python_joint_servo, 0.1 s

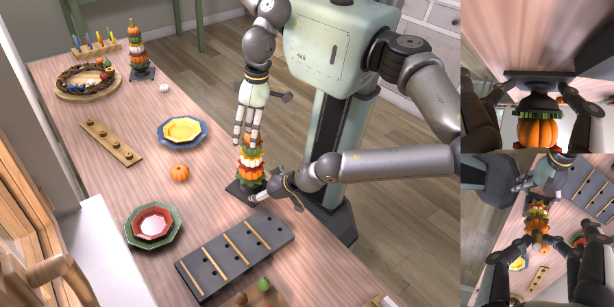R joints 130 2 -107 97 -71 37 156, 452 51 265, 1 -1 -100, 88 48 0, 16, tips 0 -18 145, 23 78 145, 0 16 146, -23 78 145. L joints 84 57 -109 117 -36 8 -32, 443 96 28, 2 -65 -76, 100 3 0, 72, tips 0 45 145, 23 -102 129, 0 -44 147, -23 -103 129. Torso joints 663. Base. Camera 977 561 839, -48 -55 -68, -75 66 -1
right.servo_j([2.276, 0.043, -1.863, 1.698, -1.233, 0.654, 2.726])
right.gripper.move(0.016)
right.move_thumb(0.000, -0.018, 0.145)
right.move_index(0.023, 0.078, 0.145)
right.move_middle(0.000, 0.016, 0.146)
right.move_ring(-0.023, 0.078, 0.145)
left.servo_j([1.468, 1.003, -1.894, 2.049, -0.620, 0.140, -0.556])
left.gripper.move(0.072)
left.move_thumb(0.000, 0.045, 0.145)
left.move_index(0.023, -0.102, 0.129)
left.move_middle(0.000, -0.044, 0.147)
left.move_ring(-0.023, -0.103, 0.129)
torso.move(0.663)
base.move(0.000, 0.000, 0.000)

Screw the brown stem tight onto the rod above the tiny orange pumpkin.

right.servo_j([2.279, 0.043, -1.863, 1.693, -1.235, 0.661, 2.716])
right.move_thumb(0.000, -0.019, 0.145)
left.servo_j([1.452, 0.988, -1.904, 2.034, -0.615, 0.126, -0.559])
left.gripper.move(0.075)
left.move_thumb(0.000, 0.048, 0.146)
left.move_middle(0.000, -0.045, 0.148)
left.move_ring(-0.023, -0.102, 0.130)
torso.move(0.662)
